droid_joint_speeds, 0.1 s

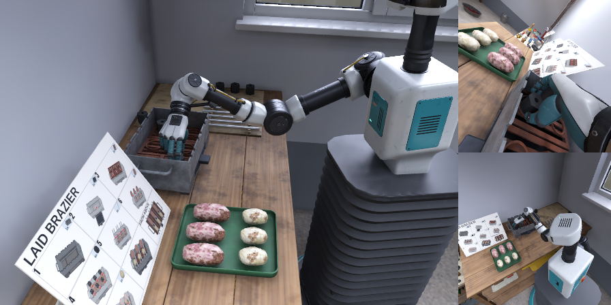R joints 63 2 63 51 -97 -58, 661 -89 900, 7 25 -97, 26 93 25, 46, tips 14 16 125, 24 77 126, 6 77 125, -10 42 57, -22 41 52. Torso joints 256. Base. Camera 633 838 1561, -12 -82 -57, -99 12 3

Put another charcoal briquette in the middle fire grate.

[0.03, 0.01, 0.04, 0.01, -0.05, 0.05, 0.52, 0.000, 0.000, 0.000, 0.000, 0.000, 0.000, 0.000, 0.000, 0.000, 0.001, -0.002, 0.036, -0.009, 0.004, -0.010, 0.000, 0.000, 0.000, 0.00]
